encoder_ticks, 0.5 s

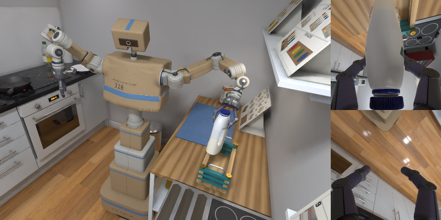R joints 150 45 -118 124 -84 42 123, 294 -311 332, 1 0 -100, 80 61 0, 62, tips 0 -40 146, 0 39 147. L joints 61 139 -66 107 -47 45 -22, 194 595 308, 61 -22 -77, 33 95 -1, 58, tips 0 37 146, 0 -38 147. Torso joints 537. Base. Camera 1076 544 837, -83 -24 -50, -32 94 7
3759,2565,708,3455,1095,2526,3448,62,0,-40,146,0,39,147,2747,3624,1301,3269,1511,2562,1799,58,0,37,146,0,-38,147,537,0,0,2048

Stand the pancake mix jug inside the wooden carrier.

3759,2567,708,3456,1094,2525,3448,62,0,-40,146,0,39,147,2760,3604,1322,3252,1510,2469,1920,44,0,12,139,0,-1,135,538,0,0,2048
